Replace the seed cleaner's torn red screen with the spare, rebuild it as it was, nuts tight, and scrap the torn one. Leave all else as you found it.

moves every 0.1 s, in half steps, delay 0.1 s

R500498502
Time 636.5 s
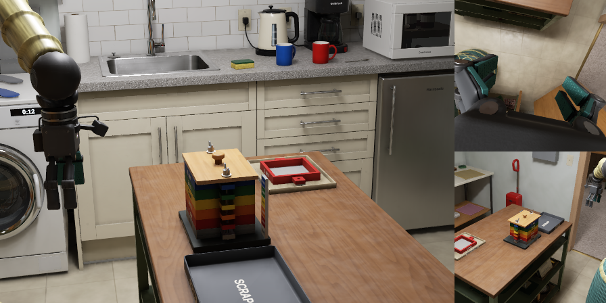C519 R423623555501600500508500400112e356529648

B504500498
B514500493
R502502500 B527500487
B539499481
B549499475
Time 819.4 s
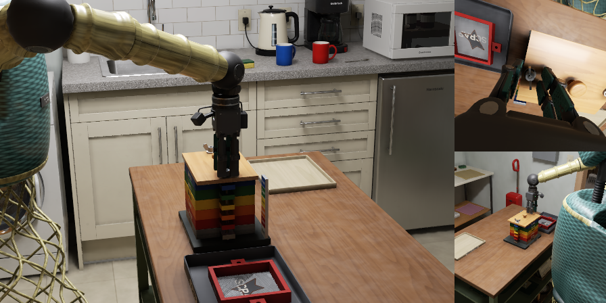C519 R498638639500600500483500599039e416541561

R500438506500490500500
R497454516500466500500
R494478528500436500500
R492496540500412500500e516516507
R491504547500398500500e523522509
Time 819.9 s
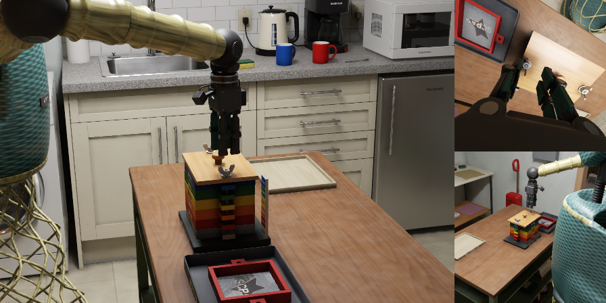C519 R497627644500600500450500587039e416539562

R489506549500392502500e525520511
R489502549502392502500
R487504549502392500500
R487504549502392500500
R487504551500390500500
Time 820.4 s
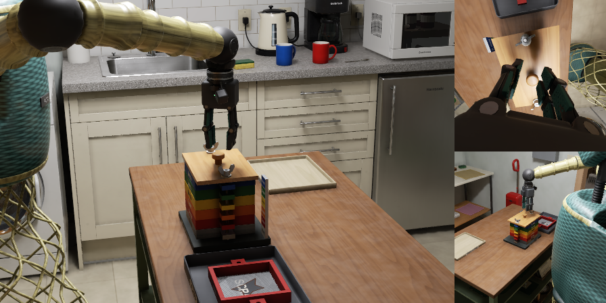C519 R494628657500600500400500504039e422544565

R491504551500390500500
R491504549500392500500e527522519
R489504549502392502500e527526517
R487504549502392502500e527522521
R487506549500392500500
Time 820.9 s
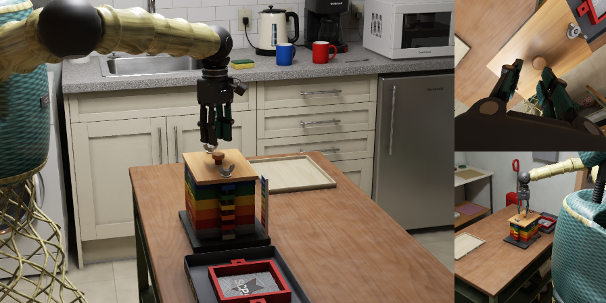C519 R491629670500600500445500417039e429549571

R489506551500390500500
R489506549502394500500
R490506541502408500500
R492510530500428500500
R495510518500458500500
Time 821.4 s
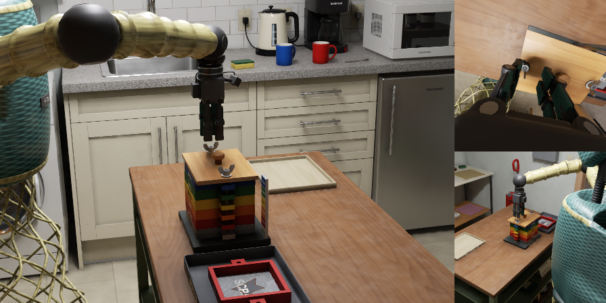C519 R488631682500600500534500406039e436552577

R498508508500484500500
R500506502
R500502500
R500500500
hold
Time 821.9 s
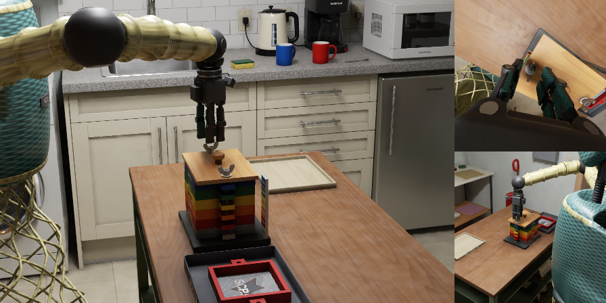C519 R488633684500600500546500411039e437553577

R500502500500500500497
R500510500
R500520500500502500500e504518498
R500528500
R500530500
R500520502
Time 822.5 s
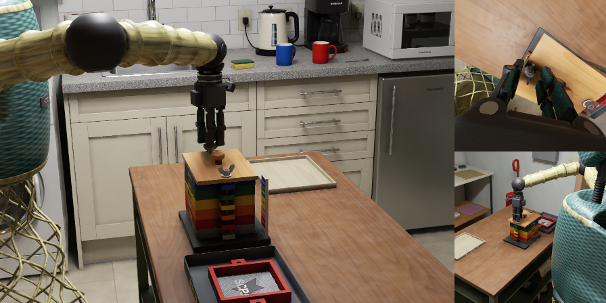C519 R488638683500600500545500411036e438557577

R498512502
hold
hold
R500500500500500500465
hold
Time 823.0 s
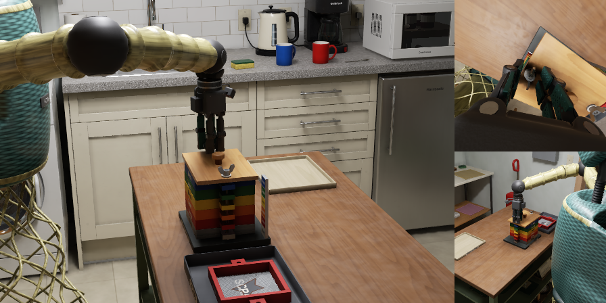C519 R488640684500600500545500411036e438558577

hold
hold
hold
hold
hold
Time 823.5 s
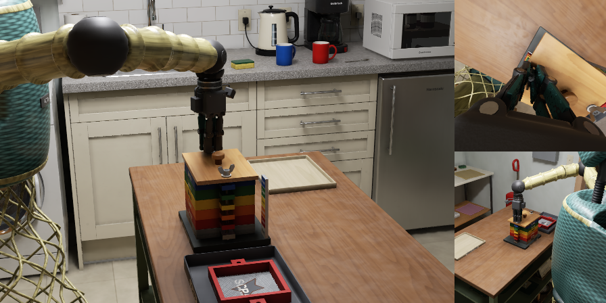C519 R488640684500600500545500411012e438558577

hold
R500498500500540500500
R500498500500580500500
R500498500500594500500
R500498500500594500500
R500498500500596500500e500488506
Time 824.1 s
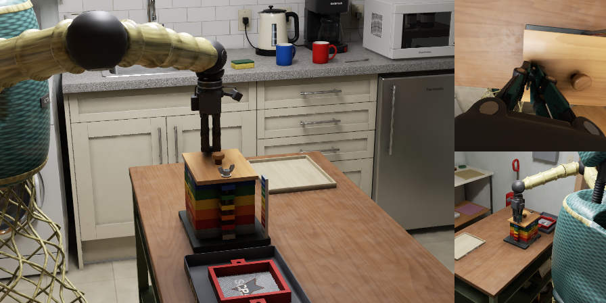C519 R488640684500600500484500401012e437554578

R500500500498596500500
R500500500498596500500
R500500500498590500500
R500500500500556500500
R500498500500520500500
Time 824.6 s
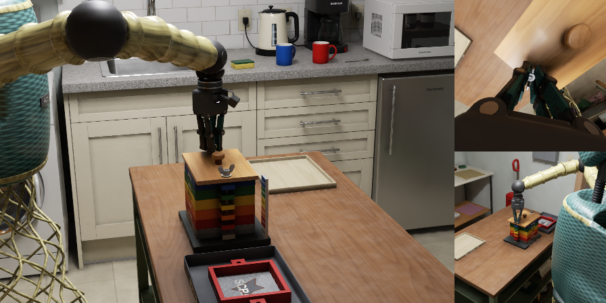C519 R488640684500600500420500440012e437550579

hold
hold
R500500500498544500500
R500500500498584500500e500488506
R500500500498598498500
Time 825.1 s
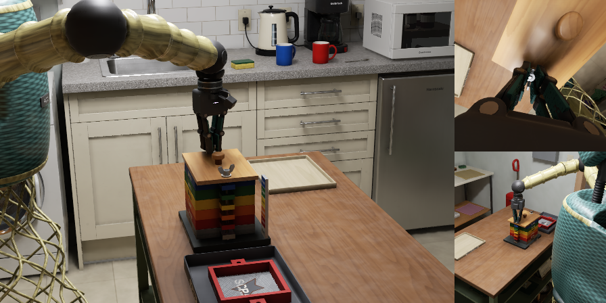C519 R488640684500600500405500468012e437549580

R500500500500600498500
R500500500500600500500
R500500500500600500500
R500500500498600500500
R500500500498600500500e499478512
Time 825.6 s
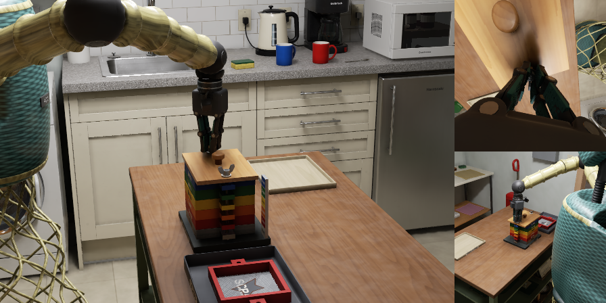C519 R488640684500600500417500556012e436542583

R500500500498602500500
R500500500498594500500
R500500500498560500500
hold
R500500500500510500500
